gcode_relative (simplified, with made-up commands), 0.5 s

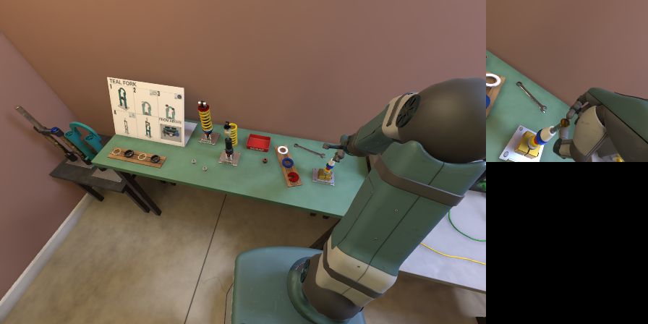R 534 -191 174, 6 -3 -100, 91 -40 6, 11, tips 17 28 107, 17 65 108, 6 44 67. Base. Camera 14 176 798, 60 3 -80, 4 -100 0

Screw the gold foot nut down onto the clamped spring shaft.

G91 G1 X0.6 Y-0.2 Z11.5 A-2.6 B2.6 C4.8 S11.2
M100 (middle) 0.0 -0.2 3.9
